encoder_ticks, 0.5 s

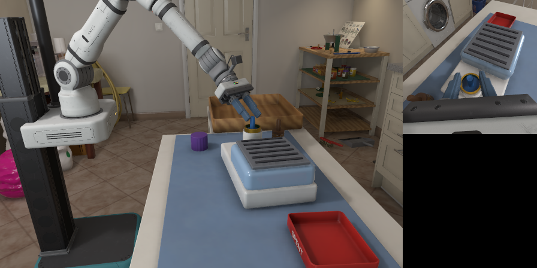R joints 25 38 99 -96 24 -62, 656 -382 160, 42 -65 -63, -84 -54 0, 36. Torso joints 484. Base. Camera 417 -1227 444, 9 93 -37, 99 -12 -4
2335,2478,3175,955,2327,1345,36,484,0,0,2048

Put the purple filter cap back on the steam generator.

2335,2365,3239,1495,2324,809,74,484,0,0,2048
